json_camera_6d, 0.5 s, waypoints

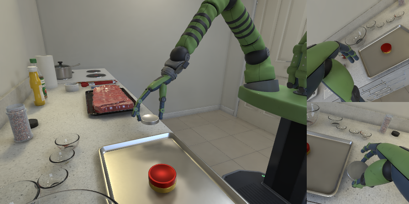R 24 48 650, 8 100 0, -96 7 -28, 76, tips 12 40 148, 26 142 130, 8 119 148. L 293 -42 298, 0 94 33, 92 -13 37, 118, tips 15 27 141, 23 -110 144, 6 -110 144. Camera 1243, 1 -94 -33
{"right": {"position": [0.024, 0.048, 0.650], "rotation": [0.281, -0.024, -0.959, -0.957, 0.072, -0.282], "gripper": 0.076, "thumb": [0.012, 0.040, 0.148], "index": [0.026, 0.142, 0.130], "middle": [0.008, 0.119, 0.148]}, "left": {"position": [0.293, -0.042, 0.298], "rotation": [-0.390, -0.308, 0.868, 0.921, -0.125, 0.369], "gripper": 0.118, "thumb": [0.015, 0.027, 0.141], "index": [0.023, -0.110, 0.144], "middle": [0.006, -0.110, 0.144]}}

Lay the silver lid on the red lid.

{"right": {"position": [0.050, 0.101, 0.472], "rotation": [0.281, -0.023, -0.959, -0.957, 0.069, -0.282], "gripper": 0.060, "thumb": [0.013, 0.044, 0.148], "index": [0.025, 0.142, 0.129], "middle": [0.007, 0.114, 0.149]}, "left": {"position": [0.293, -0.041, 0.297], "rotation": [-0.389, -0.308, 0.868, 0.921, -0.125, 0.369], "gripper": 0.118, "thumb": [0.015, 0.027, 0.141], "index": [0.023, -0.110, 0.144], "middle": [0.006, -0.110, 0.144]}}
